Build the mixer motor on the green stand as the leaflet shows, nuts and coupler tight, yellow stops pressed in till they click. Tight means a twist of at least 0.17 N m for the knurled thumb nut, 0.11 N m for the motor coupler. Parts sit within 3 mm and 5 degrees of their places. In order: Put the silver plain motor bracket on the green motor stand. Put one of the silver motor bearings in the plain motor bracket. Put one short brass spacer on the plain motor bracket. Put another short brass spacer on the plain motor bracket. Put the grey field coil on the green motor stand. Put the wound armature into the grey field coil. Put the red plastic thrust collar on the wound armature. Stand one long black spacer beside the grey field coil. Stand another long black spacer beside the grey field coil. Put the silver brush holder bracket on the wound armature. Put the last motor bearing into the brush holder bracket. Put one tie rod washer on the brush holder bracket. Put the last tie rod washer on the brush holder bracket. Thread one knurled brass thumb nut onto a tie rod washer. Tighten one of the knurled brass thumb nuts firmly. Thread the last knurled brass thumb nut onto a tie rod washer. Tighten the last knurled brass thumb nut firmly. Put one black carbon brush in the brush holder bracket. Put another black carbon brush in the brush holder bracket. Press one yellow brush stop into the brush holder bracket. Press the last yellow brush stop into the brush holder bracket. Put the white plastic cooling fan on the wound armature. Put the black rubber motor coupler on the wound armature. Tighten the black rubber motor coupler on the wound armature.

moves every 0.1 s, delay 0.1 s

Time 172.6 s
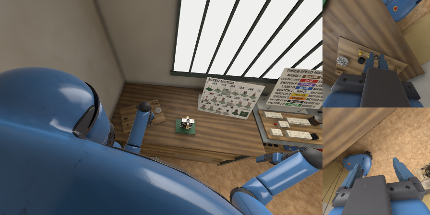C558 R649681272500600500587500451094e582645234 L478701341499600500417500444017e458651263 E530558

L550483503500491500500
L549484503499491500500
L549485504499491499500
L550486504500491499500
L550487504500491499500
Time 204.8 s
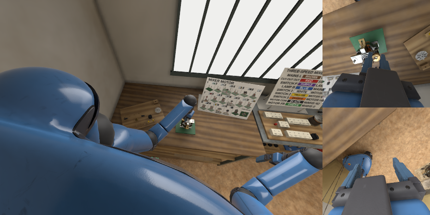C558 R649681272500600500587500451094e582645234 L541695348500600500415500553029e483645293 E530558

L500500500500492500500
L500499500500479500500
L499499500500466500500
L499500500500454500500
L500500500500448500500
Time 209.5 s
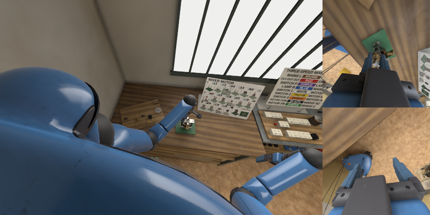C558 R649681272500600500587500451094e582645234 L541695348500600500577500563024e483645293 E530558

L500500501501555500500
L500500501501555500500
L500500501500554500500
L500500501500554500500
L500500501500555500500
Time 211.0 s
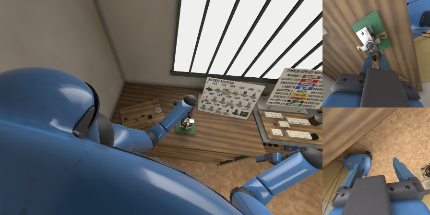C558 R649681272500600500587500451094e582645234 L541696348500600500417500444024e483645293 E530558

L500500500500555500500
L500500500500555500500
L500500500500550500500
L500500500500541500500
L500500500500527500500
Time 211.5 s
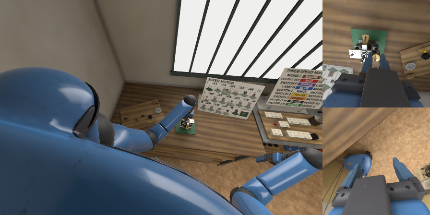C558 R649681272500600500587500451094e582645234 L541696348500600500405500531024e484645293 E530558

L500500500500512500500
hold
hold
L500500500500499500515
L500500500500499500505
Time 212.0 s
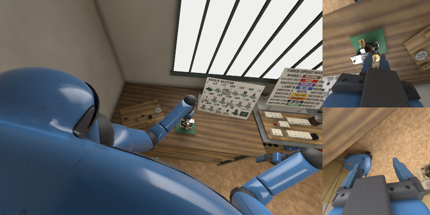C558 R649681272500600500587500451094e582645234 L541696348500600500415500553024e484645293 E530558

hold
hold
L500500500500498500500
L500500500500487500500
L500500500500473500500
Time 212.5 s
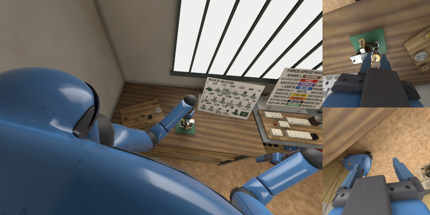C558 R649681272500600500587500451094e582645234 L541696348500600500413500549029e484645293 E530558

L499500500500459500500
L499500500500450500500
L500499500500446500500
L500499500500445500500
L500500500500445500500
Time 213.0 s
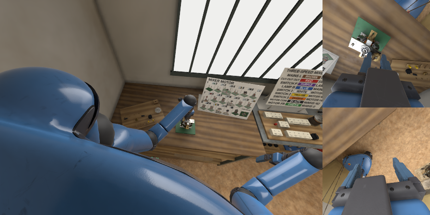C558 R649681272500600500587500451094e582645234 L541696348500600500406500466029e483645293 E530558

L500500500500445500500
L500500500500445500500
L500500499500445500500
L500500499500446500500
L500499500500446500500
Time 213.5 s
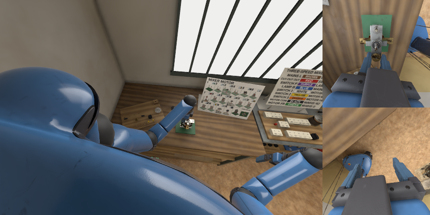C558 R649681272500600500587500451094e582645234 L541696348500600500482500402029e483645293 E530558

L499499500500445500500
L499500500500445500500
L500500500499445500500
L500500500499445500500
L500500500500445500500
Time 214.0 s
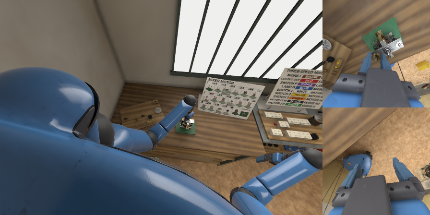C558 R649681272500600500587500451094e582645234 L541696348500600500576500435029e483645293 E530558

L500500500500446500500
L500499500500446500500
L500499500500445500500
L500500500500445500500
L500500500500445500500
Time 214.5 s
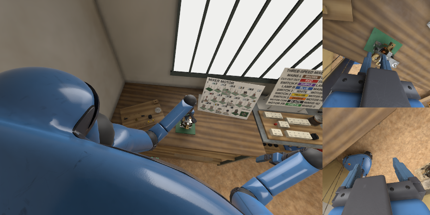C558 R649681272500600500587500451094e582645234 L541696348500600500595500532029e484645293 E530558

L500499500500445500500
L500499500500446500500
L500500499500446500500
L500500499500447500500
L500500500500454500500
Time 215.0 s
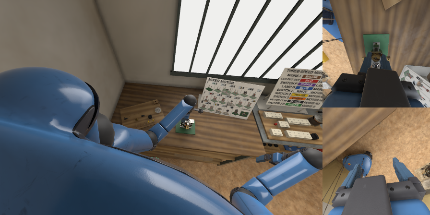C558 R649681272500600500587500451094e582645234 L541696348500600500520500598029e484645293 E530558

L499500500500465500500
L499500500500481500500
hold
hold
L500499500500500500471
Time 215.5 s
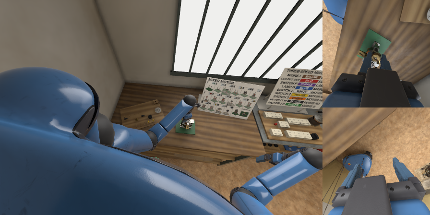C558 R649681272500600500587500451094e582645234 L541696348500600500478500597029e483645293 E530558

hold
hold
hold
L500500500501502500500
L500500500501512500500
L500500500500525500500
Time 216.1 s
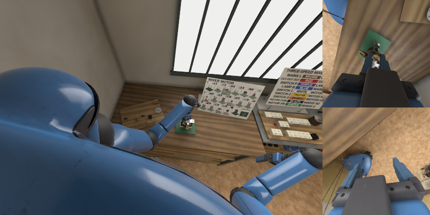C558 R649681272500600500587500451094e582645234 L541696348500600500479500598024e483645293 E530558

L500500500500539500500
L500500500500549500500
L500500500500554500500
L500500500500555500500
L500500500500555500500
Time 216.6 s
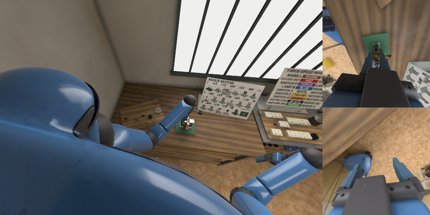C558 R649681272500600500587500451094e582645234 L541696348500600500560500580024e483645293 E530558

L500500500500555500500
L500500500500555500500
L500500500500555500500
L500500500500554500500
L500500500500554500500
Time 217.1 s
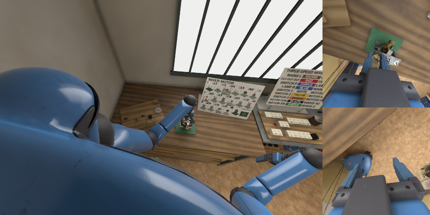C558 R649681272500600500587500451094e582645234 L541696348500600500600500498024e483645293 E530558

L500500500500555500500
L500500500500555500500
L500500500500555500500
L500500500500555500500
L500500500500555500500
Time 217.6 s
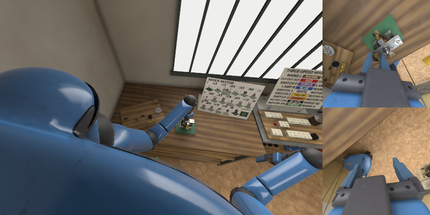C558 R649681272500600500587500451094e582645234 L541696348500600500549500413024e484645293 E530558

L500500500500553500500
L500500500500544500500
L500500500500534500500
L500500500500530500500
L500500501500529500500
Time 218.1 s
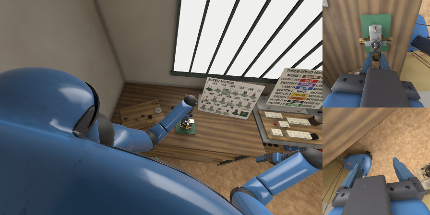C558 R649681272500600500587500451094e582645234 L541696348500600500464500407024e484645293 E530558

L500500501500529500500
L500500501500528500500
L500500500500528500500
L500500500500526500500
L500500500500517500500
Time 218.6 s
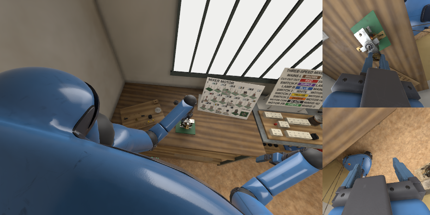C558 R649681272500600500587500451094e582645234 L541696348500600500421500439022e484645293 E530558

hold
hold
hold
L500500500500503500500
L500500500500512500500
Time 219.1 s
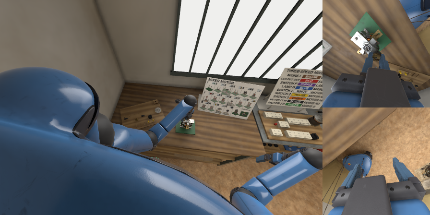C558 R649681272500600500587500451094e582645234 L541696348500600500413500451022e484645293 E530558

L500500500500521499500
L500500500500525499500
L500500500500526500500
L500500500500527500500
L500500500500527500500
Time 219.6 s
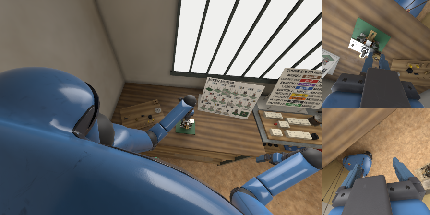C558 R649681272500600500587500451094e582645234 L541696348500600500401500484022e483645293 E530558

L500500500500527500500
L500500500500526500500
L500500500500516500500
L500500500500506500500
hold
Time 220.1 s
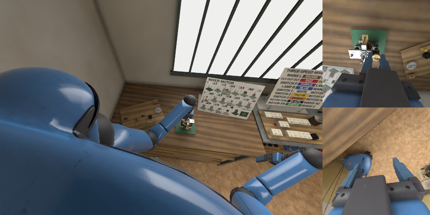C558 R649681272500600500587500451094e582645234 L541696348500600500404500526024e484645293 E530558

hold
L500500500500501500515
L500500500500501500505
hold
hold
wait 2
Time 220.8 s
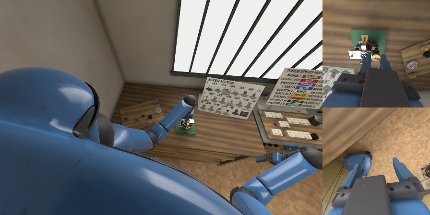C558 R649681272500600500587500451094e582645234 L541696348500600500404500527029e484645293 E530558

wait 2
L497493491
L494488483500499500500
L490486480500495500500
L486487481500490500504
L480492487500486500500
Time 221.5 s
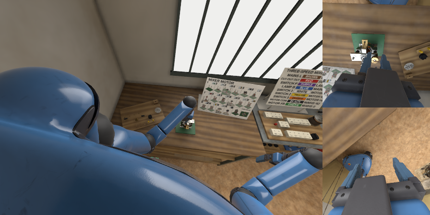C558 R649681272500600500587500451094e582645234 L538692343500600500403500524029e480647289 E530558

L475498495500483500500
L473502501500482500500
L472504504499482500500
L473506506499482500500
L473507507500482501500
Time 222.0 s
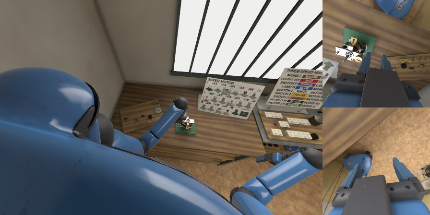C558 R649681272500600500587500451094e582645234 L525691340501600500400501493033e472650283 E530558

L473506508500482501500
L474507508500482500500
L474507509501482500500
L474507509500482501500
L474507510500482501500
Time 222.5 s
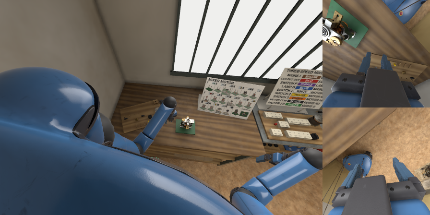C558 R649681272500600500587500451094e582645234 L511695344501600500409501460033e466651279 E530558

L474508510500482500504
L474508509500482500500
L474507509500482500500
L474507510501482501500
L474507510501481501500
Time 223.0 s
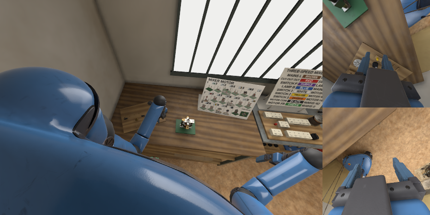C558 R649681272500600500587500451094e582645234 L496699349501600499428500431037e463651277 E530558

L475507510500481500500
L475507510500482500500
L474507510500482501503
L474507509500482501500
L474507509500482500500
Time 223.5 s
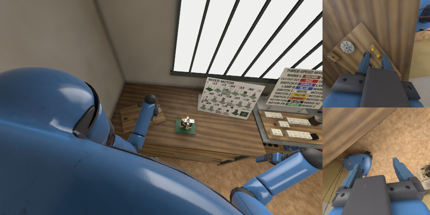C558 R649681272500600500587500451094e582645234 L482703355500600500457500410037e462651278 E530558

L474508509500482500500
L474508509501482500496
L474507508500482501500
L474507507500482501500
L474508506500482500500
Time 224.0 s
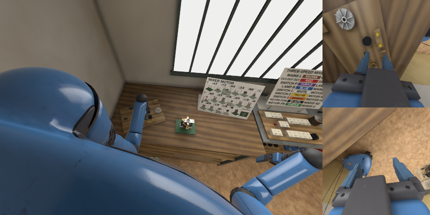C558 R649681272500600500587500451094e582645234 L467707359500600500490500400036e461651280 E530558

L474509505500482500500
L474509505500482501500
L474510502500483501500
L476511500501484500500
L482509498500487500500
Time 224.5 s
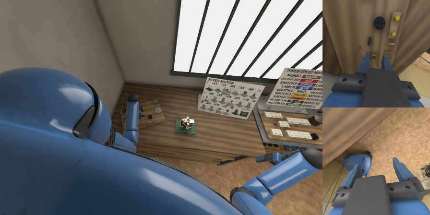C558 R649681272500600500587500451094e582645234 L453712362500600500524500403036e459651282 E530558

L488506498500492501500
L494503498500496501500
hold
L500500500
hold
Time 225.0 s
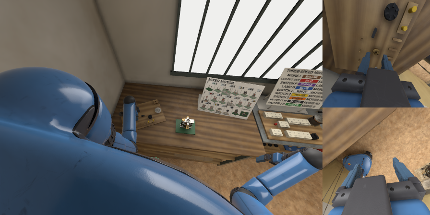C558 R649681272500600500587500451094e582645234 L447715361500600500538500407036e458651282 E530558

hold
hold
L500506500
L500513500
L500516500
L500515500
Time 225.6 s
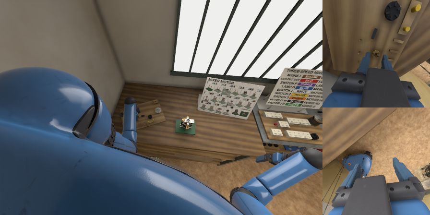C558 R649681272500600500587500451094e582645234 L447720361500600500538500407036e458650283 E530558

L500512500
L500508500
L500504500
hold
hold
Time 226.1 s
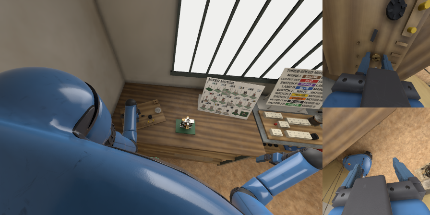C558 R649681272500600500587500451094e582645234 L447724361500600500538500407036e458650284 E530558

L500499500501500500464
hold
hold
hold
hold
hold
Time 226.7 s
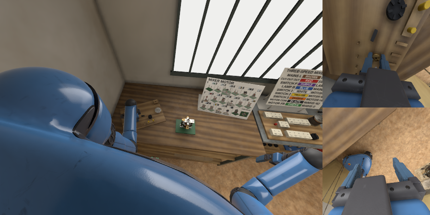C558 R649681272500600500587500451094e582645234 L447724361500600501538501407024e458650283 E530558

L500499499
L500492499
L500484500
L500483500
L500486500
L500491500
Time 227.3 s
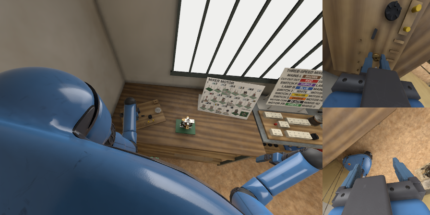C558 R649681272500600500587500451094e582645234 L447718361500600501538501407024e459651282 E530558

hold
hold
hold
L507494502500497500500
L517488504500493500500
L528482505500488500500
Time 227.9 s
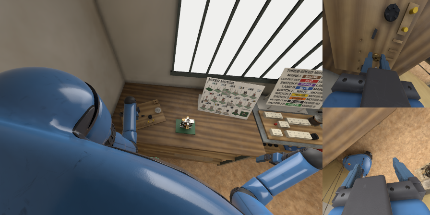C558 R649681272500600500587500451094e582645234 L449716361500600500539500408024e459651282 E530558

L536479503499483499500
L540479499500481499500
L542481495500482500500
L542483491500482500500
L542484490500481499500
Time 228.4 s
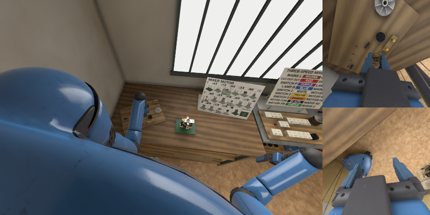C558 R649681272500600500587500451094e582645234 L468705362499600500565501424024e461651282 E530558

L543485490499481499500
L544486490499481499500
L544486491500481499500
L545486492500481499500
L545486494500482499500
